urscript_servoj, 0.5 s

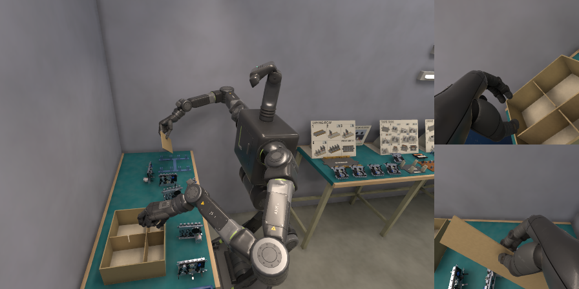R joints 39 94 -45 116 97 -36 47, 420 -339 1082, 7 62 -78, 97 -21 -8, 0, tips 15 40 123, 24 51 125, 6 51 125, -10 43 56, -22 41 51. L joints 55 61 -70 127 18 -64 68, 475 206 1008, 34 -1 -94, -93 13 -34, 36, tips 15 -21 124, 24 -72 125, 6 -73 125, -10 -41 66, -22 -39 59. Torso joints 373. Base. Camera 403 788 1686, -22 -84 -50, -98 21 8
servoj([0.6802, 1.6338, -0.7781, 2.0320, 1.6913, -0.6345, 0.8183]) # right
rq_move(255) # right
set_thumb([0.015, 0.040, 0.123]) # right
set_index([0.024, 0.051, 0.125]) # right
set_middle([0.006, 0.051, 0.125]) # right
set_ring([-0.010, 0.043, 0.056]) # right
set_little([-0.022, 0.041, 0.051]) # right
servoj([0.9580, 1.0588, -1.2199, 2.2175, 0.3162, -1.1093, 1.1813]) # left
rq_move(158) # left
set_thumb([0.015, -0.021, 0.124]) # left
set_index([0.024, -0.072, 0.125]) # left
set_middle([0.006, -0.073, 0.125]) # left
set_ring([-0.010, -0.041, 0.066]) # left
set_little([-0.022, -0.039, 0.059]) # left
set_torso([0.373])
set_base([0.000, 0.000, 0.0000])

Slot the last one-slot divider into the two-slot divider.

servoj([0.6789, 1.3491, -0.7721, 2.0729, 1.4662, -0.6036, 1.3057]) # right
set_thumb([0.022, 0.079, 0.099]) # right
set_index([0.018, 0.029, 0.113]) # right
set_middle([0.004, 0.031, 0.111]) # right
set_ring([-0.010, 0.044, 0.056]) # right
set_little([-0.021, 0.040, 0.052]) # right
servoj([0.8702, 1.4171, -1.1904, 2.3392, 0.3770, -0.7883, 1.1725]) # left
set_ring([-0.010, -0.040, 0.065]) # left
set_little([-0.022, -0.040, 0.059]) # left
set_base([0.000, 0.000, -0.0001])
